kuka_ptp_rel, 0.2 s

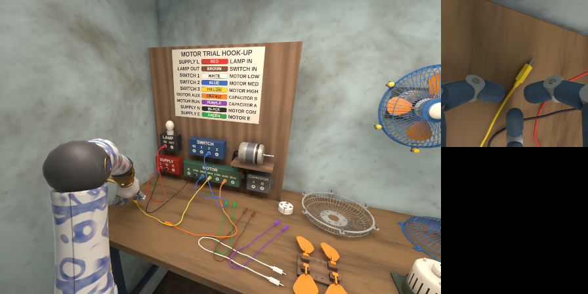R joints -20 9 18 112 3 26 51, 471 318 52, 41 38 -83, 90 -34 28, 22, tips 0 -20 133, 16 9 133, -16 10 133. Torso joints 326. Base. Camera -66 -306 547, 88 35 -33, 37 -93 2

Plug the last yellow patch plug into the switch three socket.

PTP_REL {A1 2.22, A2 1.27, A3 1.44, A4 -0.76, A5 2.75, A6 0.00, A7 -6.30}
GRIP(22.3)
